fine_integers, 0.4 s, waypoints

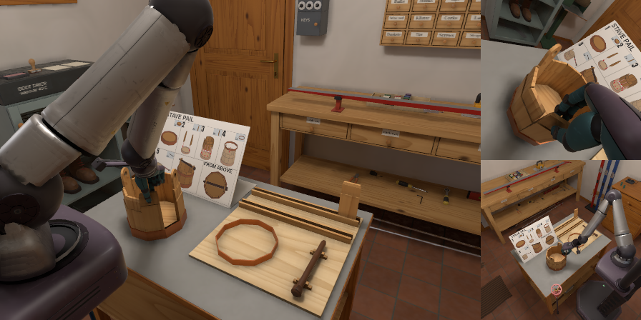R 418 187 159, 2 3 -100, 72 69 3, 4, tips 15 37 124, 24 56 125, 6 56 124, -10 43 56, -22 42 51. Base. Camera -78 -475 669, 74 49 -46, 54 -84 -3
41842,18656,15891,12262,28862,464,384,1532,3724,12364,2406,5599,12468,582,5617,12433,-1016,4342,5573,-2204,4184,5056,0,0,0

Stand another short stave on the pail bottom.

42080,18863,14677,12256,28874,411,0,1724,5475,11625,2205,4684,12113,544,4834,11989,-1028,4366,5561,-2164,4186,5048,9,20,3
